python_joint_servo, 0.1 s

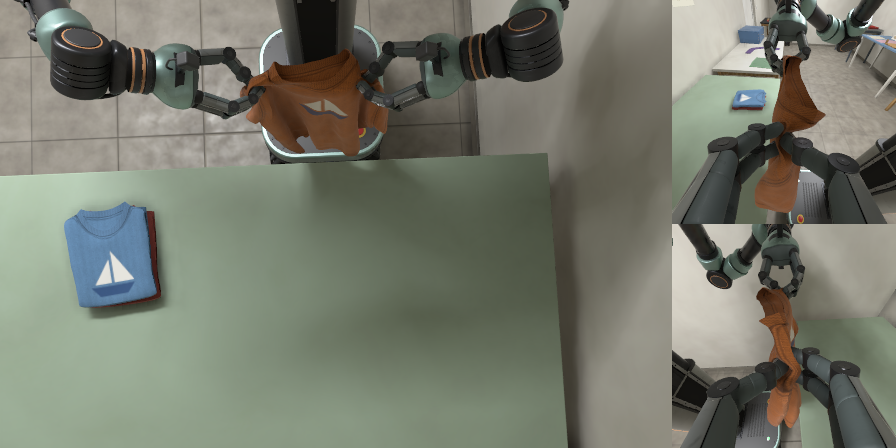R joints -13 39 140 91 -78 39, 305 -98 432, 0 87 -50, 100 0 0, 0, tips 0 -3 141, 12 8 144, -12 8 144. L joints -10 26 140 84 -89 41, 306 77 432, 0 -87 -49, -100 0 0, 0, tips 0 4 142, 12 -8 145, -12 -8 145. Torso joints 931. Base. Camera 568 10 1215, -6 1 -100, 5 100 1
right.servo_j([-0.220, 0.683, 2.440, 1.596, -1.368, 0.687])
right.gripper.move(0.000)
right.move_thumb(0.000, -0.003, 0.141)
right.move_index(0.012, 0.008, 0.144)
right.move_middle(-0.012, 0.008, 0.144)
left.servo_j([-0.180, 0.455, 2.443, 1.469, -1.558, 0.710])
left.gripper.move(0.000)
left.move_thumb(0.000, 0.004, 0.142)
left.move_index(0.012, -0.008, 0.145)
left.move_middle(-0.012, -0.008, 0.145)
torso.move(0.931)
base.move(0.000, 0.000, 0.000)

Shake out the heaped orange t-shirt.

right.servo_j([-0.219, 0.691, 2.442, 1.601, -1.362, 0.689])
right.move_thumb(0.000, 0.011, 0.133)
right.move_index(0.012, -0.005, 0.139)
right.move_middle(-0.012, -0.005, 0.138)
left.servo_j([-0.175, 0.455, 2.445, 1.470, -1.561, 0.715])
left.move_thumb(0.000, -0.013, 0.132)
left.move_index(0.012, 0.006, 0.138)
left.move_middle(-0.012, 0.007, 0.138)
torso.move(0.906)
